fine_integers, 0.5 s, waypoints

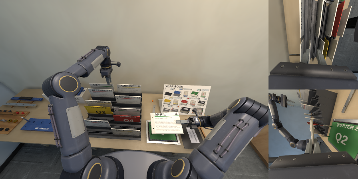R 366 -292 973, 1 99 -17, 22 -17 -96, 5. L 571 222 1152, -9 0 -100, -100 1 9, 26. Base. Camera 55 3 1595, 71 4 -70, 5 -100 0
36559,-29164,97311,-17352,-1892,-1739,462,57093,22164,115230,21671,-21800,-982,2562,0,0,0

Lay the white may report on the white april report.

37023,-29302,93100,-17746,-58,6,0,62367,31708,113314,22137,-22285,-51,2562,0,-5,1
